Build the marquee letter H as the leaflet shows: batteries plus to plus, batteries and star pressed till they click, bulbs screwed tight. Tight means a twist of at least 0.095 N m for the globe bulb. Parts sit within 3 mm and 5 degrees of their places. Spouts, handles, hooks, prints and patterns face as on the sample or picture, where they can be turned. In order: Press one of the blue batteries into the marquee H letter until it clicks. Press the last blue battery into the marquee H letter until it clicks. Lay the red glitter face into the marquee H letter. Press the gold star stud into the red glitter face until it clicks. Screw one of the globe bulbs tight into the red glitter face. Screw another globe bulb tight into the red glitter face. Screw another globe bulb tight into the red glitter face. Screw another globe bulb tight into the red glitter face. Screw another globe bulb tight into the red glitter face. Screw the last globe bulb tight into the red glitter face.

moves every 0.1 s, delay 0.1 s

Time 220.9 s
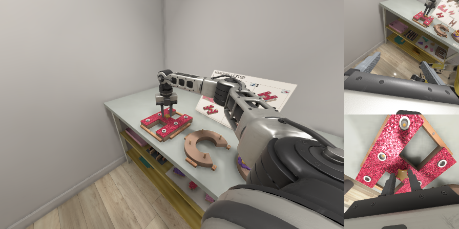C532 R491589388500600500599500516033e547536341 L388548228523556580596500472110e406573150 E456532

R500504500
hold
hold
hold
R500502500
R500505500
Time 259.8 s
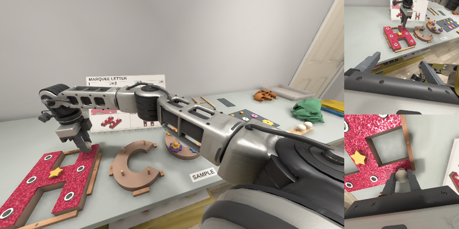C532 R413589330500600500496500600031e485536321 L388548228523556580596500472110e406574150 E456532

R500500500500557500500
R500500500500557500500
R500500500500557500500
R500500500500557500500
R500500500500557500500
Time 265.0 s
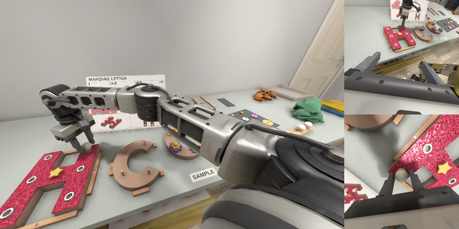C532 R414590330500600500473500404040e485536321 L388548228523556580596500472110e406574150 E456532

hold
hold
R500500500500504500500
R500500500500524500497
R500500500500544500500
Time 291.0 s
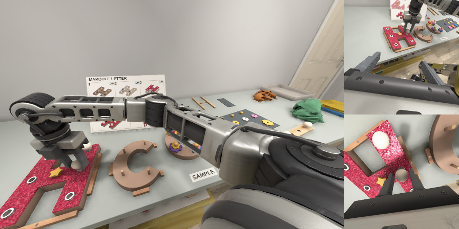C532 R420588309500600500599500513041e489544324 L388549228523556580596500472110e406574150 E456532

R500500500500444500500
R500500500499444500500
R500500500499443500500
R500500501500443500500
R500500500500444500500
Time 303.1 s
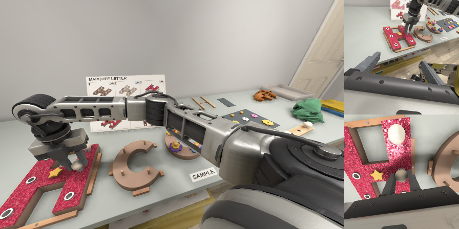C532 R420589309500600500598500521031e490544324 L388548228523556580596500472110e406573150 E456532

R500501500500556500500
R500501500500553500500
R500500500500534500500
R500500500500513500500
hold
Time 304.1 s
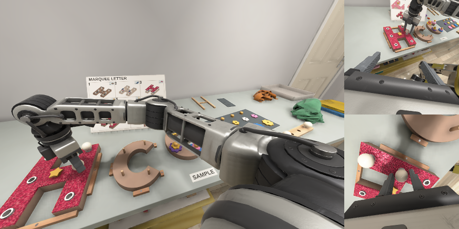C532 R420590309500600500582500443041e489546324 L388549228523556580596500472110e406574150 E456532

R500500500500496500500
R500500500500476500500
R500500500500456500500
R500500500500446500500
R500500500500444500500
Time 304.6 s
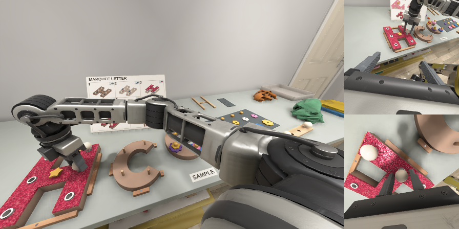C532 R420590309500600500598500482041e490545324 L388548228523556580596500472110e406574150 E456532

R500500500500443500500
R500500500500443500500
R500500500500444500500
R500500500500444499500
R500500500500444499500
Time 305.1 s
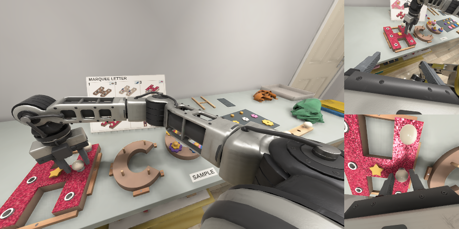C532 R420590309500600501573500569041e490543325 L388549228523556580596500472110e406574150 E456532

R500500500499443500500
R500500501499443500500
R500500500500444500500
R500500500500444500500
R500500500500443500500
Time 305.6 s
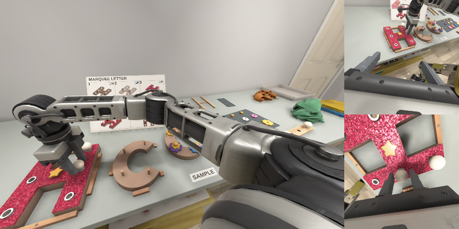C532 R420590309500600500468500595041e490541325 L388549228523556580596500472110e406574150 E456532

R500500500500443500500
R500500500500444500500
R500500500499444499500
R500500500499443499500
R500500500500443500500
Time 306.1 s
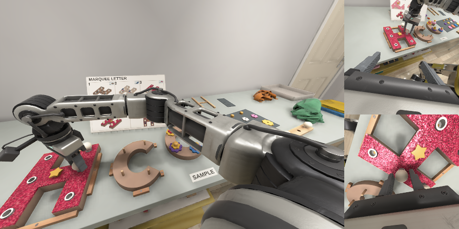C532 R420590309500600500402500521041e490540325 L388548228523556580596500472110e406574150 E456532

R500500500500444501500
R500500500500444500500
R500500500500443500500
R499499500500443500500
R500500500500444500500
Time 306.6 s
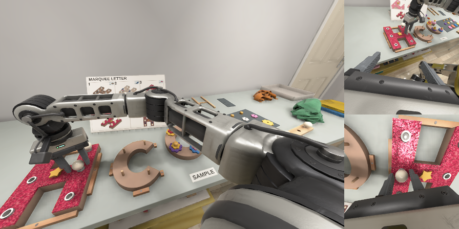C532 R420590309500600500425500433041e490539325 L388549228523556580596500472110e406574150 E456532

R500500499500444499500
R500500500500447499500
R500500500500466500500
R500500500500487500500
hold
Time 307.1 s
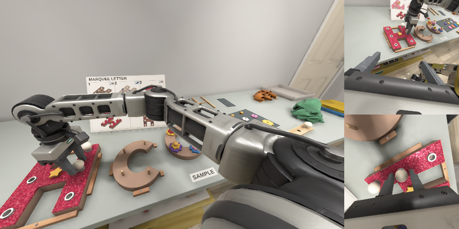C532 R420590309500600500508500400041e490538325 L388549228523556580596500472110e406574150 E456532

R500500500500500500488
hold
hold
hold
R500500500500504500500
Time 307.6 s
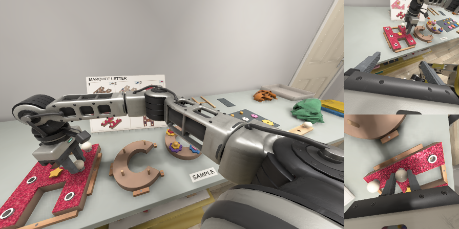C532 R420590309500600500508500400031e490538325 L388549228523556580596500472110e406574150 E456532

R500500500500524500500
R500500500500545500500
R500500500500555500500
R500500500500557500500
R500500500500557500500e501506500
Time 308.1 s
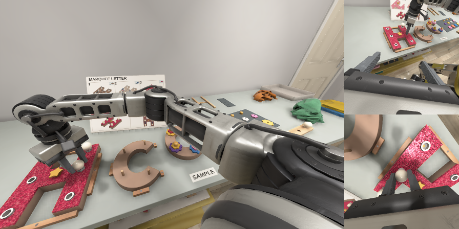C532 R420590309500600500447500415031e490539325 L388549228523556580596500472110e406574150 E456532

R500500500500557500500
R500500499501557500500
R500501499501557500500
R500501499500557500500
R500501499500557500500
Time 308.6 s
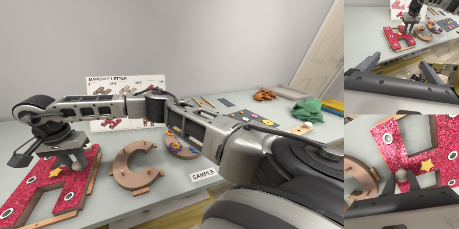C532 R420590309500600500400500504031e490541325 L388548228523556580596500472110e406573150 E456532

R500501499500557500500
R500501499500557500500
R500501500500557501500
R499501500500557501500
R499501500500557500500
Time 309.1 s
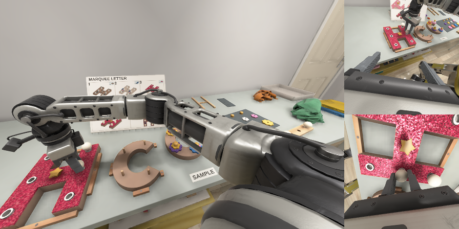C532 R420590309500600500453500588031e490542325 L388548228523556580596500472110e406573150 E456532

R499501500500557500500
R500501500500557500500
R500501500501557500500
R500501500501557500500
R500501500500557500500
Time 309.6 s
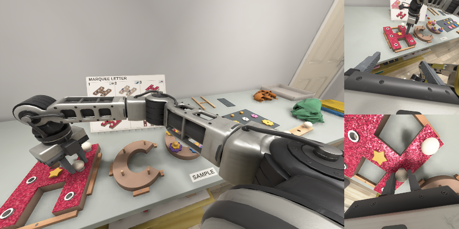C532 R420590309500600500553500585031e490543325 L388548228523556580596500472110e406574150 E456532

R500501500500557500500
R500501500501557500500
R500501500501557500500
R500501500500558500500
R500500500500558500500
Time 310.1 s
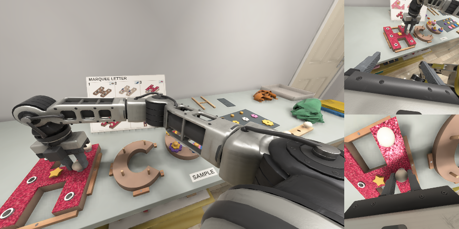C532 R420590309500600500600500508032e490544324 L388548228523556580596500472110e406574150 E456532

R500500501500558500500e501508499
R500500501501558500496
R500501500500555500500
R500501500500536500500
R500501500
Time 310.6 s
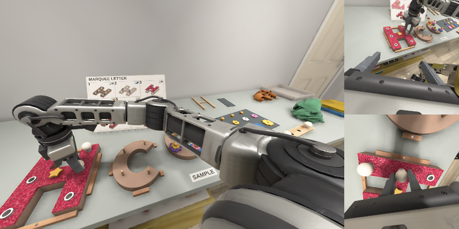C532 R420590309500600500553500415032e489547324 L388548228523556580596500472110e406573150 E456532

hold
hold
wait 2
R500500500500501500512
hold
hold
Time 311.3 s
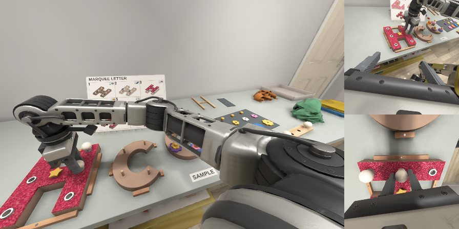C532 R420590309500600500549500413043e489547324 L388548228523556580596500472110e406573150 E456532

hold
R500496500
R500489500
R502480500
R506474501501500500500
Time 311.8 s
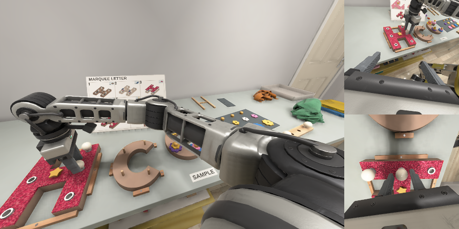C532 R420587309500600500548500412043e489546324 L388548228523556580596500472110e406573150 E456532

R518476505502500499500e511484511
R535485509502499497500e526479521
R542493511502499497500e533480524
R537497509502499497500e530482518
R530499506502498497500e525469512
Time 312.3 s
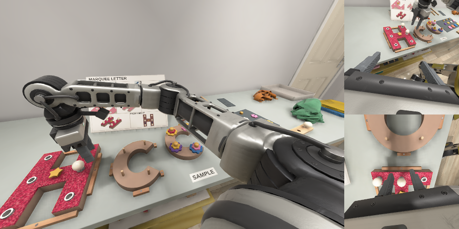C532 R436579313504600504549502413043e502536333 L387548228523556580596500472110e406574150 E456532

R528499506502499497500e526455508
R536498509502499497500e533456507
R547499512503499497500e540468508
R554499513503499496500e545482509
R556498513503498495500
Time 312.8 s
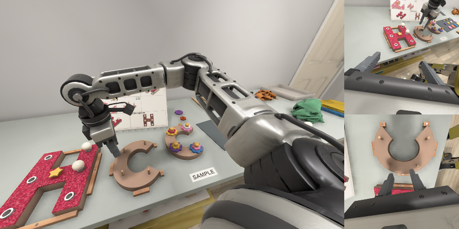C532 R455578318508599509551504414043e516519336 L388548228523556580596500472110e406574150 E456532

R556498514503498495500
R556499514504498495500
R555499514504498495500
R555499514504498495500
R555499515504498495500
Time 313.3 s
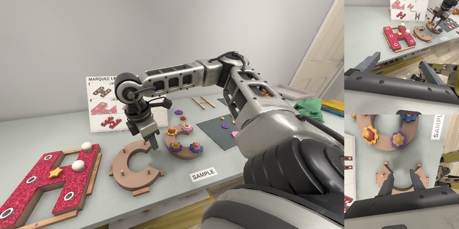C532 R487577325516597516555505417043e547519339 L388548228523556580596500472110e406573150 E456532

R555499517504498496505
R554499519503499495500
R554499520503499495500
R553500522504498495500
R553500524504498495500
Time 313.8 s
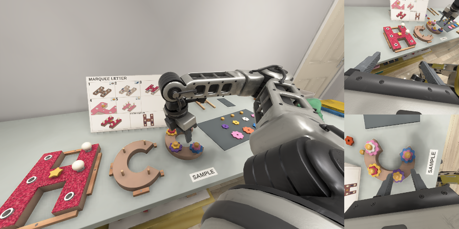C532 R513577334522595522557505418048e570526334 L388548228523556580596500472110e406573150 E456532

R552500525504499495500
R552500526504499495500
R552500526504499495500
R552500525504498495500
R553501523503498495500
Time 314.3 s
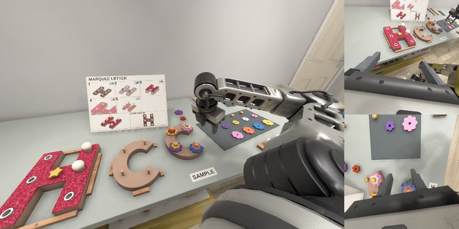C532 R543578348529591529561506421048e596542313 L388548228523556580596500472110e406573150 E456532

R554501522503499495500e525509462
R555501521503499496500e522498461
R556500520504499496500e520489461
R556500519504499496500e517488462
R555500518504499495500e511494469
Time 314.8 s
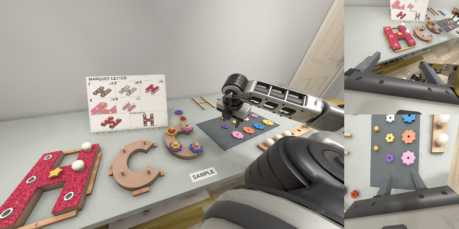C532 R572578358534588534563506422048e607541293 L388548228523556580596500472110e406573150 E456532

R554501518503499496500e508497474
R554503517503499496500e506501477
R554502516503499496500e505502479
R555502514503499496500e504501481
R555502514503499496500e503502484
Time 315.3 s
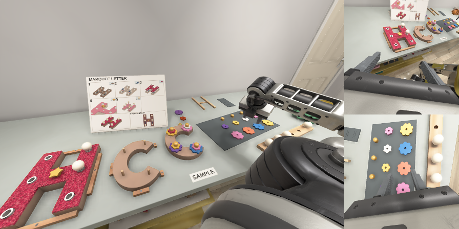C532 R601579367540583539565505424048e610541280 L388549228523556580596500472110e406574150 E456532

R555503513503499496500
R555503512503499496500
R555503511503499496500
R555503510503499496500e500505498
R555504510503498496500
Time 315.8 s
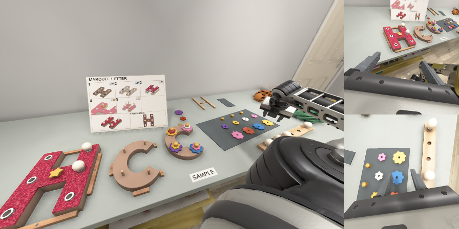C532 R631581373545578544566504425048e611542277 L388549228523556580596500472110e406574150 E456532

R555504508503498495500
R555504506504499495500
R554505502504499494500
R553507497505498494500
R547507494505498494500e499510499
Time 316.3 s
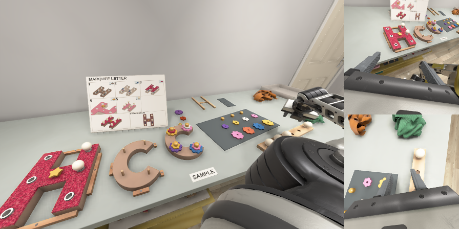C532 R661583374550570550569502428048e611543278 L388548228523556580596500472110e406573150 E456532

R540506493504499494500e499510501
R530504495503499495500e499508503
R522503497502499497500
R514502498502500498500
R508502499
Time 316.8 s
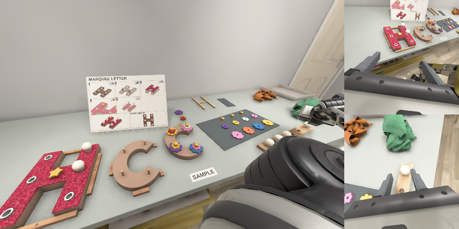C532 R676586372555564554570500429048e610547279 L387548228523556580596500472110e406574150 E456532

R505501499501500499500
R503500500
hold
hold
hold
R504507502
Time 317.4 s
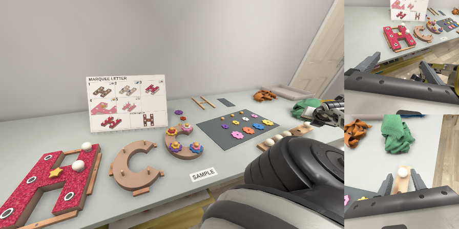C532 R678586371555563555570500429048e610547279 L388548228523556580596500472110e406574150 E456532

R507514505
R508517507
R508515508
R507512506
R504508504
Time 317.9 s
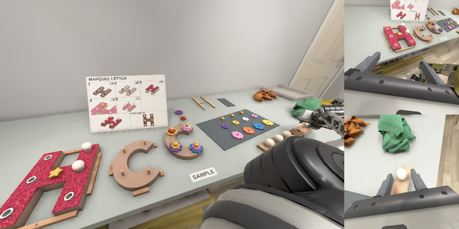C532 R681593374555563555570500429048e608550287 L388548228523556580596500472110e406574150 E456532

R502504502
hold
hold
hold
R500500500500500500481
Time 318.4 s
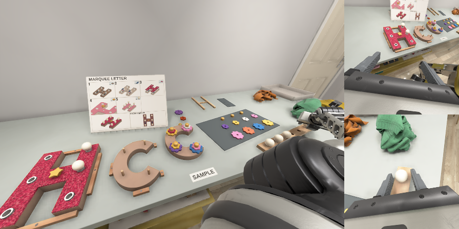C532 R682594375555563555570500429048e607551289 L388548228523556580596500472110e406574150 E456532

hold
hold
hold
R500496500
R500488500
R495482500498498500500
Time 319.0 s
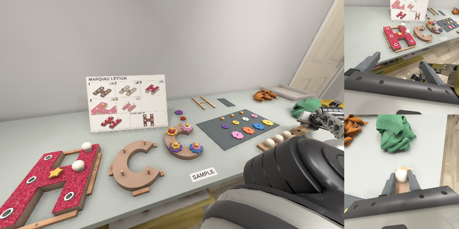C532 R682593375555563555570500429031e608550288 L388548228523556580596500472110e406574150 E456532

R487480501496494501500
R477482501493490501500
R469487501490487501500
R463490502489485502500
R461492502489484502500e502495491
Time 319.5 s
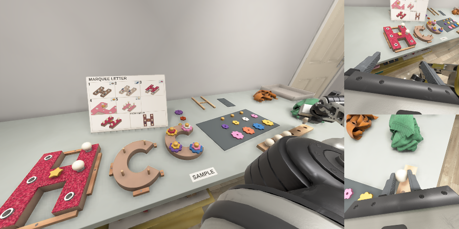C532 R673585375547569555579494439031e610544284 L388548228523556580596500472110e406574150 E456532

R460492501489484502500e502494494
R458493501490483502500e502493495
R456493502491483502500e501493495
R454493503491483502500
R452493502491483503500
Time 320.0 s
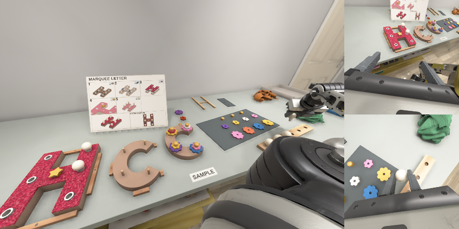C532 R649580376527581552595488470031e611540280 L388549228523556580596500472110e406574150 E456532

R450494502492483503500
R449494500494483503500
R448494498494484503500e500499499
R448495494495486503500e501500498
R446496493496486503500e501499497
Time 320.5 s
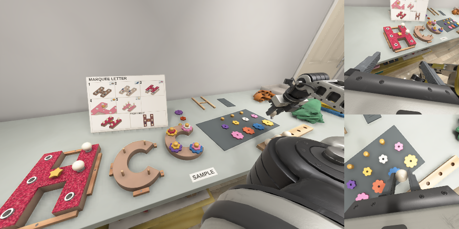C532 R621577376508589546599490502031e611537279 L388549228523556580596500472110e406574150 E456532

R446497490496487503500e500500497
R445497489497488503500e501499498
R444497489497488503500
R444497488497488503500e500500503
R444498488498488503500e499502506
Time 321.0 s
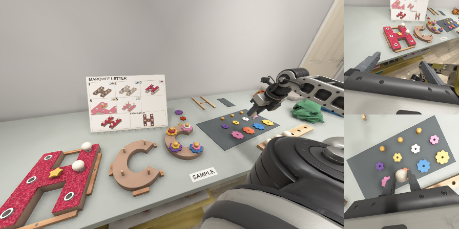C532 R592575370494591541597495525031e611537279 L388548228523556580596500472110e406573150 E456532

R444498488498488503500e499502508
R444498487498488503500e498501511
R445498486498488503500e497500513
R445498485499489503500e497500515
R445499485499490503500e496500517
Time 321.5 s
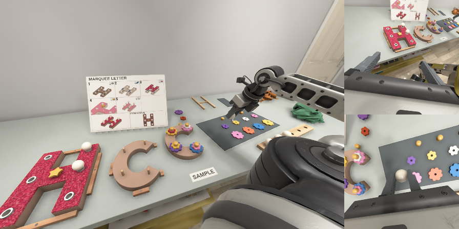C532 R562574363481592535589501546031e610537284 L388548228523556580596500472110e406574150 E456532

R446500484499490503500e494501519
R446499484500489503500e493500522
R445499484500489503500e492500525
R445500484500490504500
R446500483500490504500
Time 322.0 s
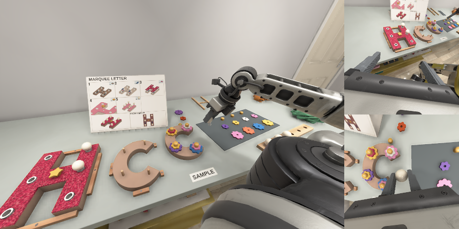C532 R536574355472591530579505560031e607537294 L388548228523556580596500472110e406574150 E456532

R446499483500490503500
R446499482500490503500
R447499480500489504500
R448500478500489504500
R449500476501489504500
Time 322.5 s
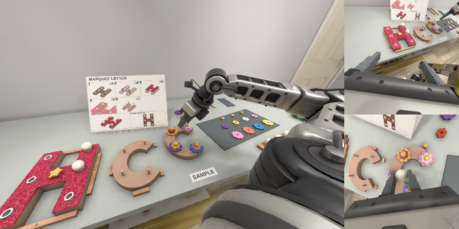C532 R507573346461589524566509574031e597536312 L388548228523556580596500472110e406573150 E456532

R450501475502490505500
R451501473502490505500
R450500472502489505500
R450500471502489505500e458499528 Le500500500
R451501470502489505500
